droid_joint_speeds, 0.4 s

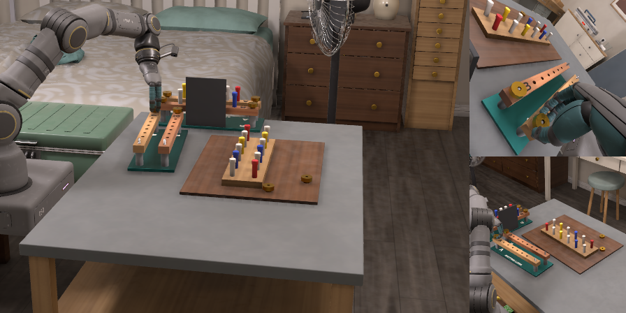R joints -45 40 26 67 -40 105 141, 349 337 80, 1 0 -100, 31 -95 0, 20, tips 12 22 105, 18 55 106, 3 54 105. Torso joints 366. Base. Camera 834 -1588 662, -13 93 -34, 99 15 2

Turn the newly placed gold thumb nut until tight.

[0.41, -0.82, 0.24, 1.19, -0.35, -1.44, -1.42, 0.67, -0.002, -0.010, -0.001, 0.000, 0.008, 0.001, 0.000, 0.008, 0.000, 0.000, 0.000, 0.000, 0.000]
